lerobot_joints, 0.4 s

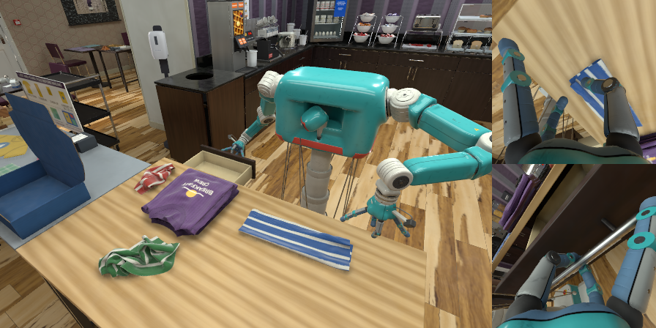R joints -39 20 42 35 -41 87 -137, -42 -570 720, 96 -2 -29, -29 2 -96, 0, tips 0 0 119, 97 0 107, 0 9 122, -90 0 114. L joints 61 67 -65 111 -97 84 68, 422 293 959, 0 0 -100, 98 19 0, 33, tips 0 23 123, 91 0 113, 0 -23 123, -96 0 108. Torso joints 508. Base. Camera 1112 249 1590, -71 -44 -55, -51 86 -2
{"right_j1.pos": -38.7, "right_j2.pos": 19.8, "right_j3.pos": 42.2, "right_j4.pos": 34.6, "right_j5.pos": -40.8, "right_j6.pos": 87.1, "right_j7.pos": -137.5, "right_grip.pos": 0, "right_thumb_x.pos": 0.0, "right_thumb_y.pos": 0.4, "right_thumb_z.pos": 119.1, "right_index_x.pos": 97.3, "right_index_y.pos": 0.0, "right_index_z.pos": 107.2, "right_middle_x.pos": 0.0, "right_middle_y.pos": 8.7, "right_middle_z.pos": 122.3, "right_ring_x.pos": -90.1, "right_ring_y.pos": 0.0, "right_ring_z.pos": 113.6, "left_j1.pos": 61.3, "left_j2.pos": 66.5, "left_j3.pos": -64.9, "left_j4.pos": 111.3, "left_j5.pos": -97.1, "left_j6.pos": 83.9, "left_j7.pos": 68.0, "left_grip.pos": 26, "left_thumb_x.pos": 0.0, "left_thumb_y.pos": 23.1, "left_thumb_z.pos": 123.1, "left_index_x.pos": 91.0, "left_index_y.pos": 0.0, "left_index_z.pos": 113.0, "left_middle_x.pos": 0.0, "left_middle_y.pos": -22.9, "left_middle_z.pos": 123.4, "left_ring_x.pos": -96.0, "left_ring_y.pos": 0.0, "left_ring_z.pos": 108.3, "t1.pos": 508.3, "forward.pos": 0.0, "left.pos": 0.0, "turn_left.pos": 0.0}

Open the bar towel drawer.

{"right_j1.pos": -38.8, "right_j2.pos": 21.2, "right_j3.pos": 42.2, "right_j4.pos": 30.5, "right_j5.pos": -40.9, "right_j6.pos": 89.4, "right_j7.pos": -138.9, "right_grip.pos": 0, "right_thumb_x.pos": 0.0, "right_thumb_y.pos": 14.4, "right_thumb_z.pos": 107.5, "right_index_x.pos": 91.9, "right_index_y.pos": 0.0, "right_index_z.pos": 111.9, "right_middle_x.pos": 0.0, "right_middle_y.pos": -21.6, "right_middle_z.pos": 96.7, "right_ring_x.pos": -85.2, "right_ring_y.pos": 0.0, "right_ring_z.pos": 117.0, "left_j1.pos": 61.3, "left_j2.pos": 66.6, "left_j3.pos": -64.9, "left_j4.pos": 111.6, "left_j5.pos": -97.1, "left_j6.pos": 83.9, "left_j7.pos": 68.1, "left_grip.pos": 25, "left_thumb_x.pos": 0.0, "left_thumb_y.pos": 22.9, "left_thumb_z.pos": 123.1, "left_index_x.pos": 94.7, "left_index_y.pos": 0.0, "left_index_z.pos": 109.5, "left_middle_x.pos": 0.0, "left_middle_y.pos": -22.9, "left_middle_z.pos": 122.9, "left_ring_x.pos": -95.9, "left_ring_y.pos": 0.0, "left_ring_z.pos": 108.5, "t1.pos": 508.3, "forward.pos": 0.0, "left.pos": 0.0, "turn_left.pos": 0.0}
